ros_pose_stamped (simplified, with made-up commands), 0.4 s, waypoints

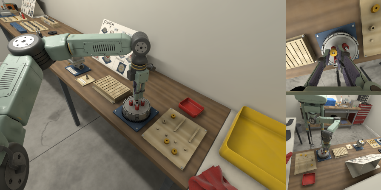R 710 136 105, 1 0 -100, -13 -99 0, 20. Base. Camera 378 -246 547, 52 54 -66, 76 -64 8
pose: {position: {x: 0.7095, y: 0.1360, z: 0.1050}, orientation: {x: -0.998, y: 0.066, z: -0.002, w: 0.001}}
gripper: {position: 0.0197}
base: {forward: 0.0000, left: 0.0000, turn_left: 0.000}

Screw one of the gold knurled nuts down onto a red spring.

pose: {position: {x: 0.7097, y: 0.1346, z: 0.1050}, orientation: {x: -0.849, y: 0.528, z: -0.003, w: 0.000}}
gripper: {position: 0.0159}
base: {forward: 0.0001, left: 0.0000, turn_left: 0.000}
